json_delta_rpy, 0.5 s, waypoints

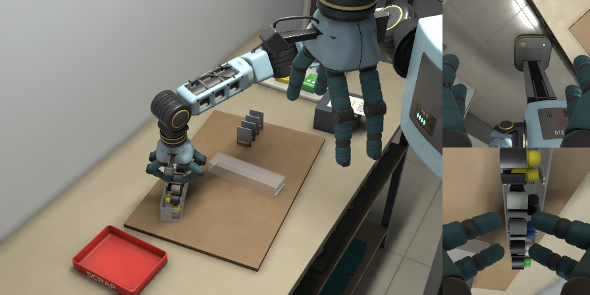R 512 -381 86, -6 -14 -99, 91 -41 0, 24, tips 19 -20 109, 19 20 109, -19 20 109, -19 -20 109. L 463 197 634, 0 0 -100, 0 -100 0, 112, tips 19 66 131, 19 -66 131, -19 -66 131, -19 66 131. Base. Camera 766 705 1040, -25 -75 -61, -95 32 0

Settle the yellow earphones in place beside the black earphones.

{"right": {"position": {"x": 8.3, "y": 18.3, "z": 24.0}, "rotation": {"roll": 0.0, "pitch": 0.1, "yaw": -0.1}, "index": {"index_x": 0.0, "index_y": 0.2, "index_z": 0.0}, "middle": {"middle_x": 0.0, "middle_y": -0.3, "middle_z": 0.3}, "ring": {"ring_x": 0.0, "ring_y": -0.1, "ring_z": 0.2}}, "left": {"position": {"x": -0.1, "y": 0.6, "z": -0.1}, "rotation": {"roll": 0.0, "pitch": -0.1, "yaw": 0.0}}, "base": {"forward": 0.3, "left": -0.2, "turn_left": 0.1}}
